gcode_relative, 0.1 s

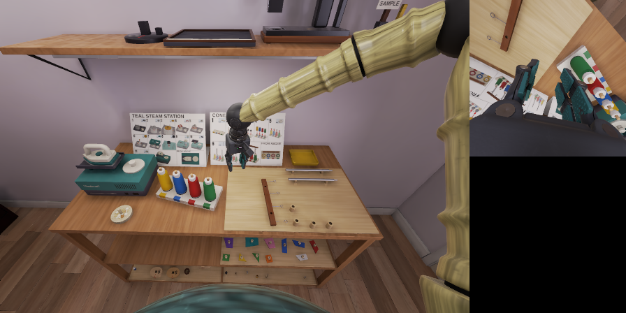R 677 35 229, 10 5 -99, -35 94 1, 43. Base. Camera 134 5 743, 75 5 -66, 6 -100 0

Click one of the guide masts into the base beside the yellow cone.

G91 G1 X5.9 Y-21.5 Z-8.2 A0.8 B-1.5 C3.8 S42.8
